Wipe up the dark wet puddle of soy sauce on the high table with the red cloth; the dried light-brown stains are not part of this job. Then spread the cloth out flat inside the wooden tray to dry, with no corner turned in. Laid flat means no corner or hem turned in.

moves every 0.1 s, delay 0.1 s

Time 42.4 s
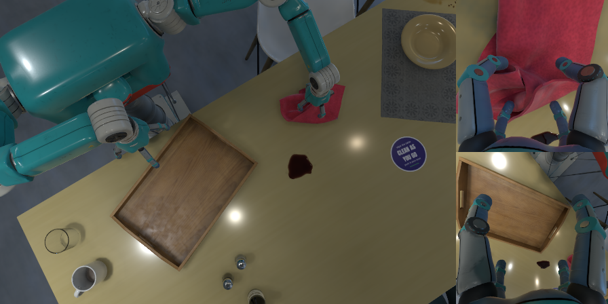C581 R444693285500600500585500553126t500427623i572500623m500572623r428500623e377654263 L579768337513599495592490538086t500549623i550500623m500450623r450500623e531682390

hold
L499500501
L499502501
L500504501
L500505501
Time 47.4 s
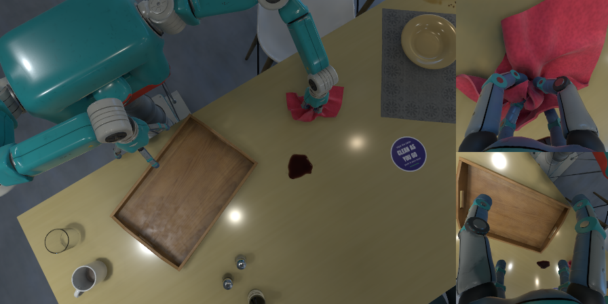C581 R444693285500600500585500553126t500427623i572500623m500572623r428500623e377654263 L579771337513599494592490538012t500511622i518500622m500485622r486500622e531683389

L499496501
L499485501500501500500
L499472500499503499500
L499458499499504498500
L495451496499505498500
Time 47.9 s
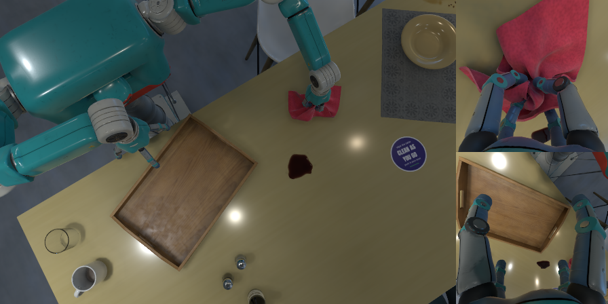C581 R444693285500600500585500553126t500427623i572500623m500572623r428500623e377654263 L579761337514599493593489535012t500511622i517500622m500486622r486500622e530680393

L486456485498506497500
L478468474497508496500
L472481465497510495500m500535472
L468491461497511495500t500475481e498490487
L467496460497510495500
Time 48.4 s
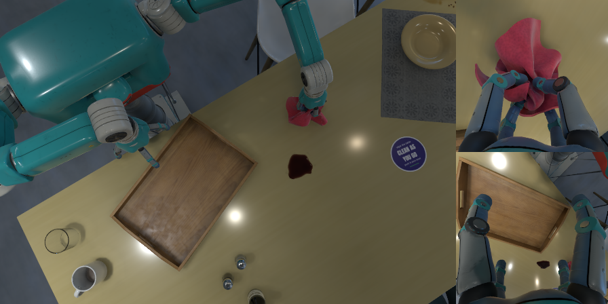C581 R444693285500600500585500553126t500427623i572500623m500572623r428500623e377654263 L567746322520597485596484521011t500510622i517500621m500486622r486500622e528674393

L466498460497510495500i467500475
L467499459496511495500
L471502460496511495500
L479508462497508496500
L489515465498505498500
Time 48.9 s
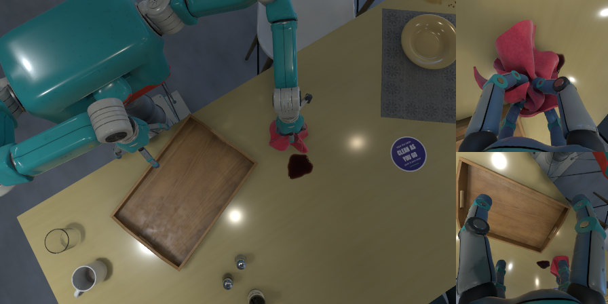C581 R444693285500600500585500553126t500427623i572500623m500572623r428500623e377654263 L552748299525594476597476505011t500510622i516500621m500486622r486500622e527672380

L501521471e499508466
L510525477
L516526480
L519525481
L518521482
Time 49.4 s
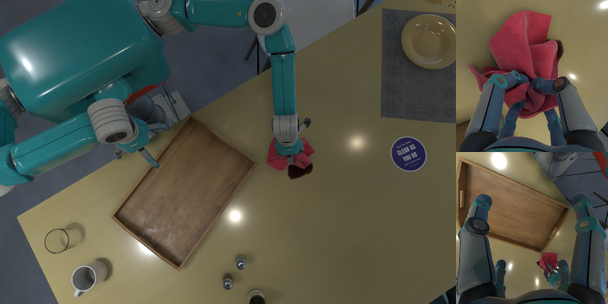C581 R444693285500600500585500553126t500427623i572500623m500572623r428500623e377654263 L557761286524594475597476503011t500510622i516500621m500486622r487500622e527680363

L517517482
L518514482
L517512483
L514509487
L510506491
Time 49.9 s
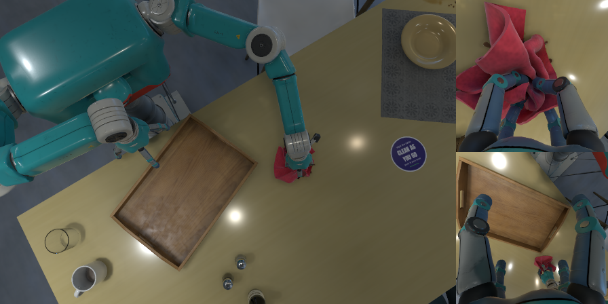C581 R444693285500600500585500553126t500427623i572500623m500572623r428500623e377654263 L566770276524594475597476503010t500510622i516500621m500486622r486500622e525692351

L505503496
hold
hold
hold
L502501503
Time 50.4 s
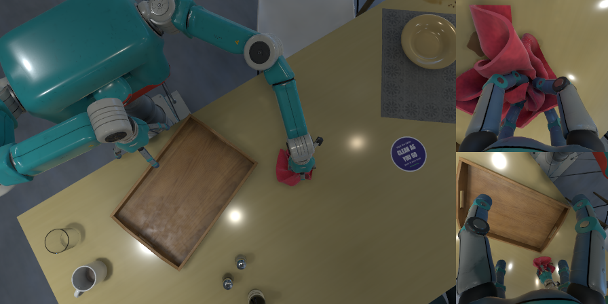C581 R444693285500600500585500553126t500427623i572500623m500572623r428500623e377654263 L567770275525594475597475503010t500510622i516500621m500486622r486500622e525694350

L508502511500501499500
L511503519
L503503523
L491503520
L477504508
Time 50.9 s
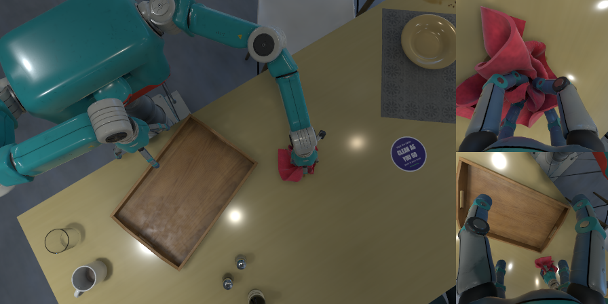C581 R444693285500600500585500553126t500427623i572500623m500572623r428500623e377654263 L569771282525593474597475503010t500510622i516500621m500486622r486500622e528691357

L469505495
L469504479501500500500
L477505469
L493505466
L511505472
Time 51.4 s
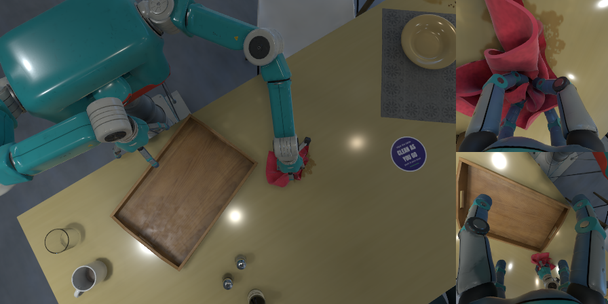C581 R443693286500600500585500553126t500427623i572500623m500572623r428500623e377654263 L558771271526593474597474503010t500510622i516500621m500486621r487500622e524691348

L527505488
L537505505
L538505521
L533506532
L525506540
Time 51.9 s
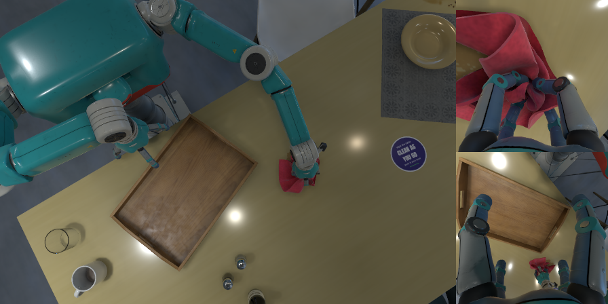C581 R443693285500600500585500553126t500427623i572500623m500572623r428500623e377654263 L574771274526593474597474503010t500510622i516500621m500486621r486500622e524700347

L513505544
L494506542
L477506534
L464506517
L458506499
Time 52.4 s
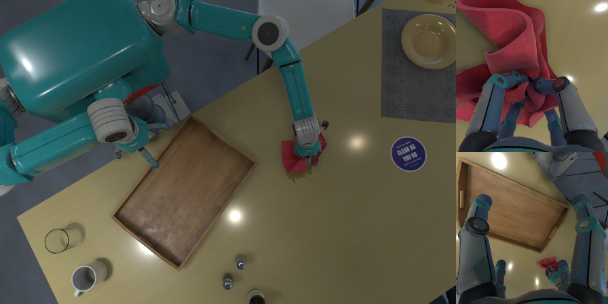C581 R444693286500600500585500553126t500427623i572500623m500572623r428500623e377654263 L570771290526593474596474503010t500510622i516500621m500486621r487500622e530690364

L459506485
L463506475
L469506468
L476506462
L489506459
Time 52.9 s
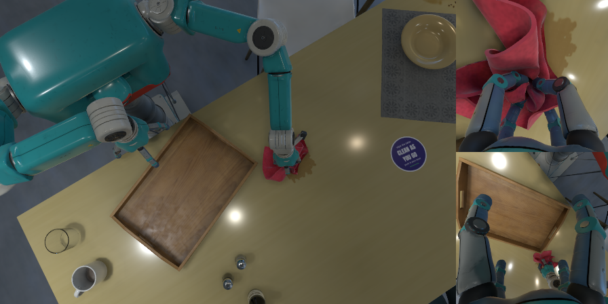C581 R443693286500600500585500553126t500427623i572500623m500572623r428500623e377654263 L553771276526593474596474503010t500510622i516500621m500486621r487500622e526689353

L503506461
L520506472
L534506486r535500471
L541506503
L542506516
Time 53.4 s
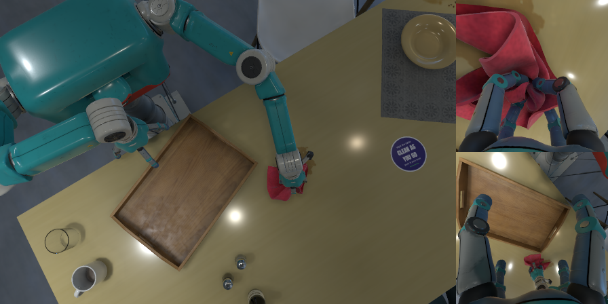C581 R443693285500600500585500553126t500427623i572500623m500572623r428500623e377654263 L564771264525593474597474503010t500510622i516500621m500486621r487500622e520701340

L539506528
L533506535
L525506541
L514506544
L497506543
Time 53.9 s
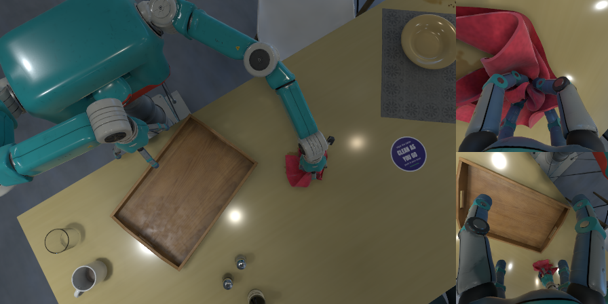C581 R443693285500600500585500553126t500427623i572500623m500572623r428500623e377654263 L579771280526593474596474503010t500510622i516500621m500486621r487500622e527700352

L480507535
L466507519
L459507501
L459507485
L464507474
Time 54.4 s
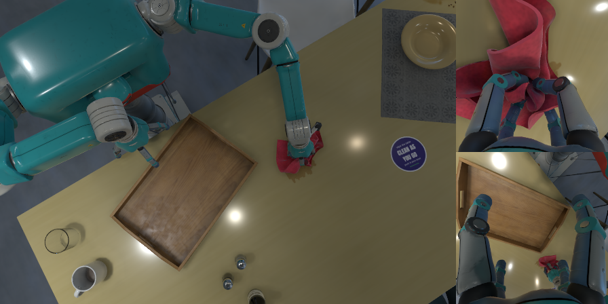C581 R443693286500600500585500553126t500427623i572500623m500572623r428500623e377654263 L564772286526593474596474503010t500510622i516500621m500486621r487500622e529691362

L474507466
L486506463
L504506469
L519507481
L531506499
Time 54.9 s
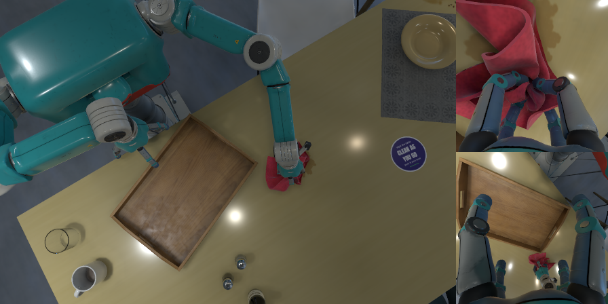C581 R443693285500600500585500553126t500427623i572500623m500572623r428500623e377654263 L561772270526593474597474503010t500510622i516500621m500486621r487500622e524696347

L535506516
L531507530
L522506538
L505506538
L488506531
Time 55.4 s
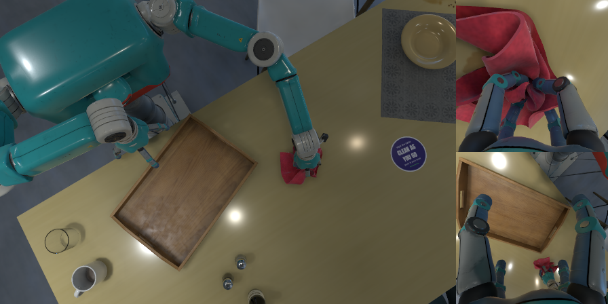C581 R443693285500600500585500553126t500427623i572500623m500572623r428500623e377654263 L573772282526593474597474503010t500510622i516500621m500486621r487500622e529697357

L471507515
L462507499
L460506483
L466506472
L476507464
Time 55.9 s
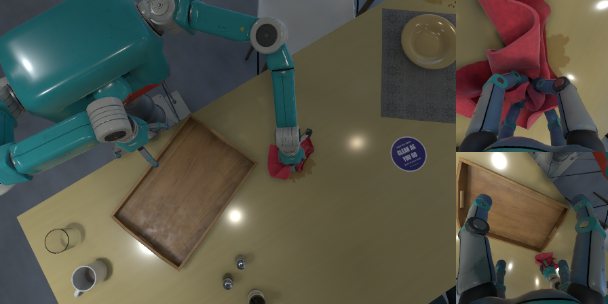C581 R443693286500600500585500553126t500427623i572500623m500572623r428500623e377654263 L556772279526593474596474503010t500510622i516500621m500486621r487500622e528692357

L489506461
L508506465
L525506475
L536506492
L540506509
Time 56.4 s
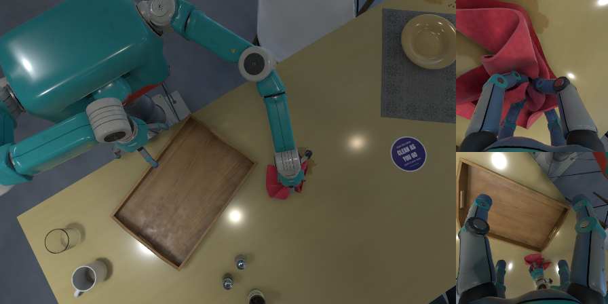C581 R443693285500600500585500553126t500427623i572500623m500572623r428500623e377654263 L562771264525593474597475503010t500510622i516500621m500486621r487500622e521701341

L540506523
L535506532
L529506539
L519506543
L504506544
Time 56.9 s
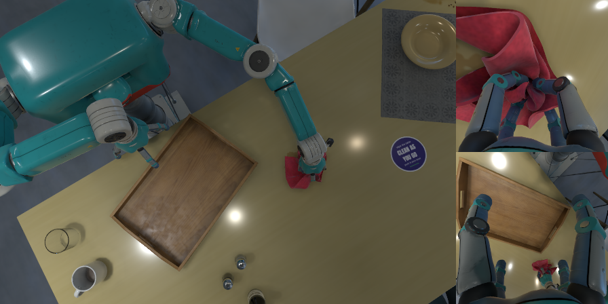C581 R443693285500600500585500553126t500427623i572500623m500572623r428500623e377654263 L578772279526593474597474503010t500510622i516500621m500486621r487500622e526702351

L487506539
L471507525
L460507508
L457506491
L463506483
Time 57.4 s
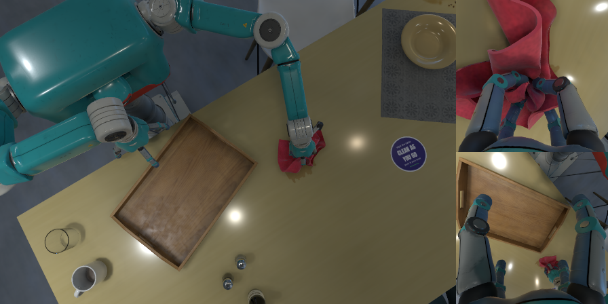C581 R443693286500600500585500553126t500427623i572500623m500572623r428500623e377654263 L565772287526593474596474503010t500510622i516500621m500487621r487500622e530693364

L478507488
hold
hold
hold
hold
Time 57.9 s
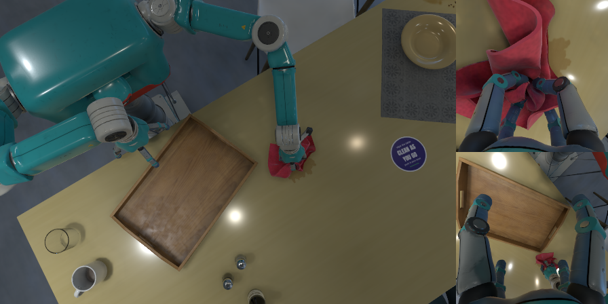C581 R444693286500600500585500553126t500427623i572500623m500572623r428500623e377654263 L560772284526593474596474503010t500510622i516500621m500487621r487500622e530693362

R498499494500499495500t500506500i494500500m500494500r506500500 L495494504501502501500
R496499487500498490500t500512500i488500500m500488500r512500500 L493480506500503501500
R492498480500497484500t500511500i489500500m500489500r511500500 L491463508498504500500
R489498478499496480500t500509499i490500499m500490499r510500499 L489449509497505499500
R488498477499496479500t500506499i490500499m500490499r510500499 L489444511498506499500
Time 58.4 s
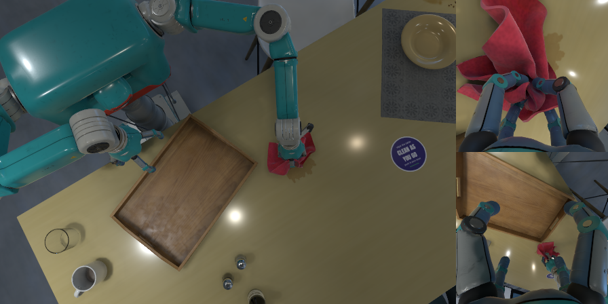C581 R441693278522598500581482556105t500440623i559500624m500559624r441500624e364656254 L557758286524592471597474499010t500510622i516500621m500486621r487500622e530686370

R489500477500496480500t500505500i489500500m500489500r511500500 L489445510498506500500e497475522
R491502475500496481500t500505500i488500500m500488500r512500500 L486447507498505500500
R490503476500496481500t500506500i488500500m500488500r512500500 L481449504498506500500
R489505476500496480500t500508500i488500500m500488500r512500500e456522484 L475451500495511500500
R490507476499496479500t500509500i495500500m500495500r505500500 L471453497493515500500
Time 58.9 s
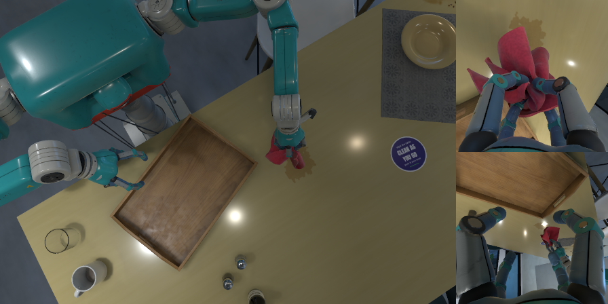C581 R437695264556583502564455562079t500450623i542500623m500542623r458500623e340665242 L548730288520591463596473488010t500510622i515500620m500486621r487500622e528675380

R491508478499496480500t500509500i495500500m500495500r505500500 L467457494493517500500
R492508479500496482500t500508500i496500500m500496500r504500500 L465459492493516499500i469500477
R492509479500496483500t500502500i494500499m500494499r506500499 L464460490492516499500
R491510480500497483500t500512498i479500495m500479495r521500495 L464460490492516500500
R491511480499497482500t500502500i497500500m500497500r503500500 L463461491493516500500
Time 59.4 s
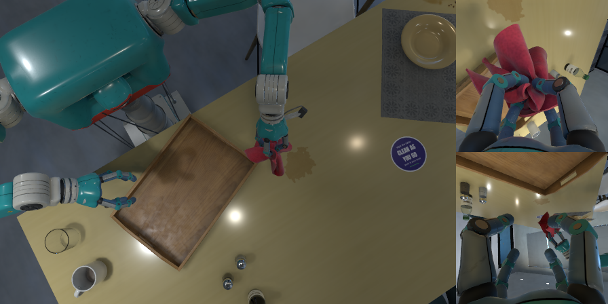C581 R433700253580559506541437566057t500461623i532500622m500532622r468500622e320680238 L529708283508584446588469464010t500509621i515500620m500486622r486500622e527670384

R492511480499496481500t500512498i488500497m500488497r512500497 L463462490493517500500e495489497
R492512480500496482500t500498501i510500502m500510502r490500502 L461464488492518500500
R493512481500497483500t500498501 L460467486491520499500
R493512482500497485500 L458471484490521499500
R493512482500498487500 L457475483489522500500
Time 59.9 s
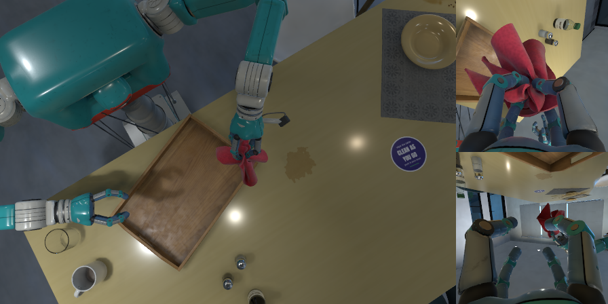C581 R429706242594531512515429569057t500464623i535500623m500535623r465500623e308697239 L507690276488575435572461442009t500509621i514500620m500486622r486500622e525666380

R494512482500498487500 L456478482489523500500
R494512484500497487500 L457480481489523499500
R494512484499498487500 L457480481489524499500
R494512484499498487500 L459481482489523500500
R495510487500498489500 L465484485491519500500t500477483
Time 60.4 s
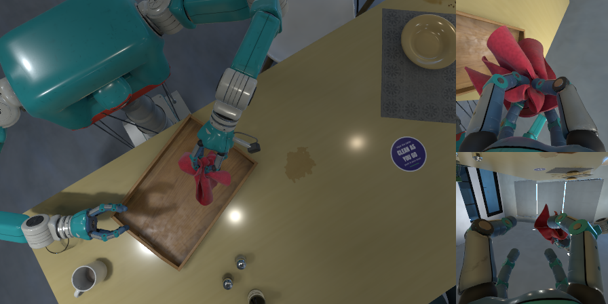C581 R427711234598510515497428570059t500463623i536500623m500536623r464500623e305718241 L485679266463563432546449427009t500509621i514500619m500486622r486500622e524667371

R496507491500499492500e505532508 L474487489493514500500i471500479
R498503496499499495500e503516505 L486492495496508500500r536500470e497500490
Re501506502
L499498502499501500500
hold
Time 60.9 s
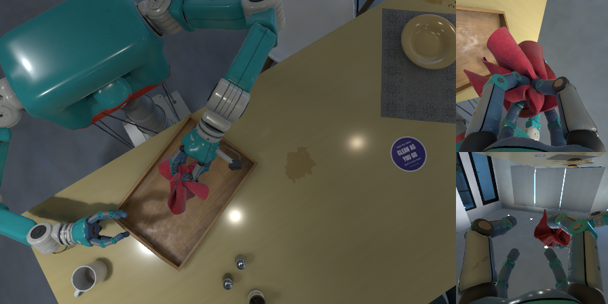C581 R426714230598500518488429570059t500463623i536500623m500536623r464500623e307733244 L476675262451558434534443425009t500508621i514500619m500486622r486500623e522668362

hold
L500499501499501499500
R499498502
R499497502
L499498501500501500500
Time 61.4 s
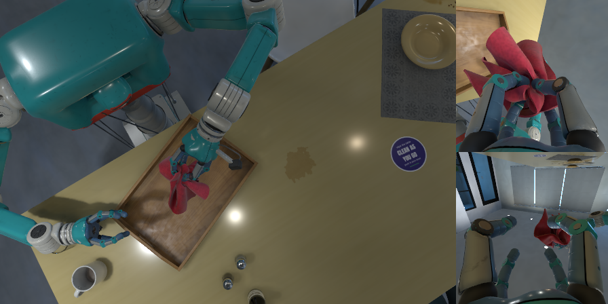C581 R426714231598500518488429570059t500463623i536500623m500536623r464500623e307732244 L476676262451557434533443425009t500508621i514500619m500486622r486500623e522668363

hold
hold
hold
hold
hold
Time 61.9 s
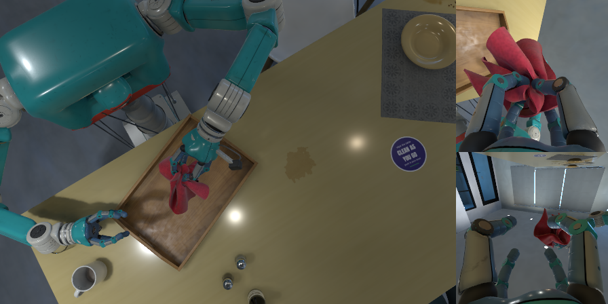C581 R426714231598500518488429570059t500463623i536500623m500536623r464500623e307732244 L476675262451558435533443425009t500508621i514500619m500486622r486500623e522668362

hold
hold
hold
hold
Re503509502
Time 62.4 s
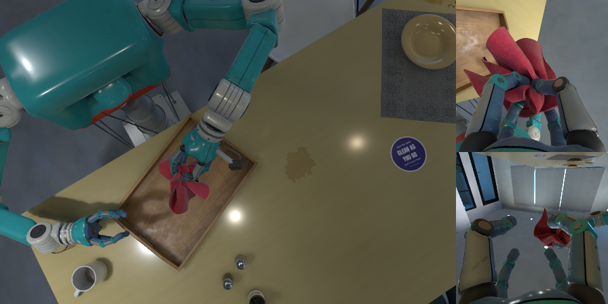C581 R426714231598500518488429570059t500463623i536500623m500536623r464500623e307732244 L476675262451558435533443425009t500508621i514500619m500486622r486500623e522668362

Re508520505
Re512527508
Re515529509
Re518530511
Re521530512
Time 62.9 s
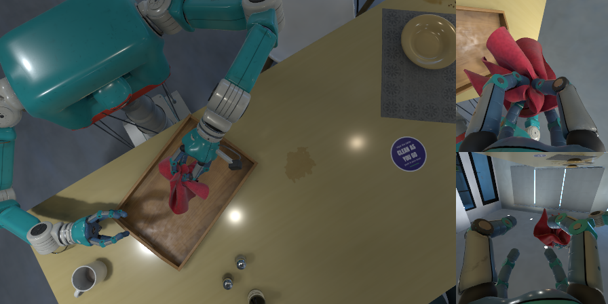C581 R426714231598500518487430570059t500463623i536500623m500536623r464500623e314746248 L476675262451558435533443425009t500508621i514500619m500486622r486500623e522668362

R500499501501501500500e524529513
Re527528514
Re521519511
hold
hold
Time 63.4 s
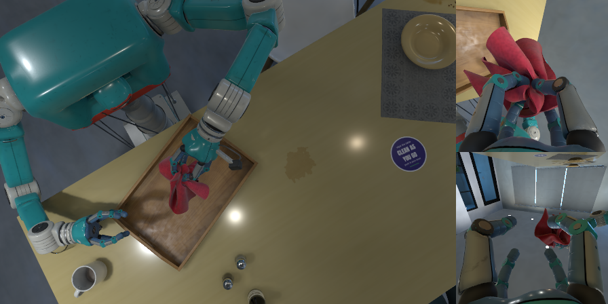C581 R426714231599500517488429570059t500463623i536500623m500536623r464500623e325757254 L476675262451557435533443425009t500508621i514500619m500486622r486500623e522668362

hold
hold
hold
hold
hold
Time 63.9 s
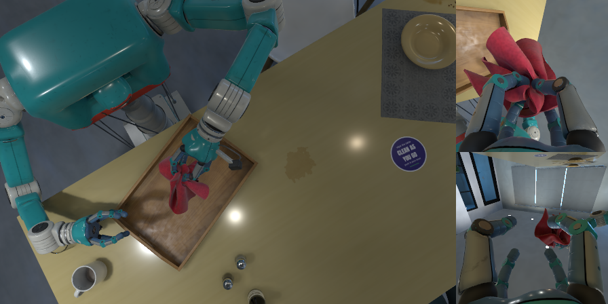C581 R426714231599500517488429570059t500463623i536500623m500536623r464500623e325757254 L476676262451558435533443425009t500508621i514500619m500486622r486500623e522668362

hold
hold
hold
R504490506500499498500t500502500i498500500m500498500r502500500 L496493501498505501500
R510480512501498495500t500505499i494500499m500494499r506500499 L492487502497511502500
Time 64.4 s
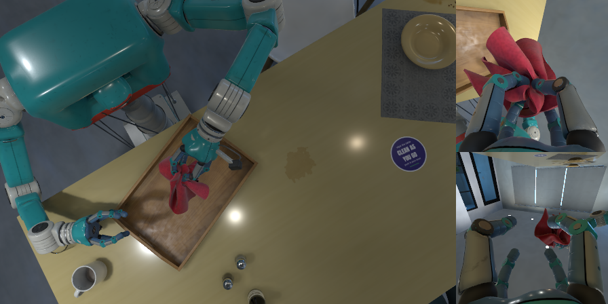C581 R426712231598499517487429569059t500464623i536500623m500536623r464500623e325757253 L475675262449557435532443425009t500508621i514500619m500486622r486500623e522668362

R517470518501498493500t500502500i498500500m500498500r502500500 L489482502496517503500
R521464523502497491500t500506499i492500499m500492499r508500499 L487478501496520504500
R522461525502497491500t500499500i501500500m500501500r499500500 L486476501495522505500
R521462524502497491500 L485476502495522505500
R518468520501497492500i504500501 L487480502496518504500m500535471
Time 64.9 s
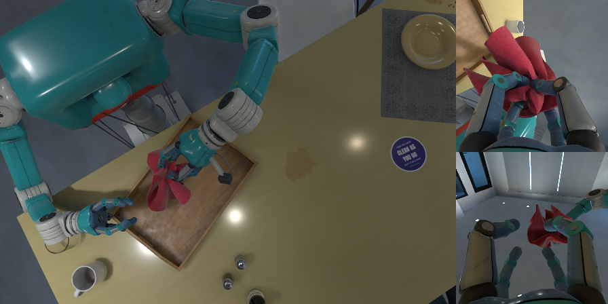C581 R437694243596483522473430566052t500467623i532500623m500532623r468500623e339754250 L468664263425547454509438422009t500508621i513500619m500486622r486500623e519672350

R513476515501498494500m500502501r498500501 L490485501497513503500
R506486509 L494491501498507501500
L497496501499503500500
R499498502500500499500 L499498502499501500500
hold
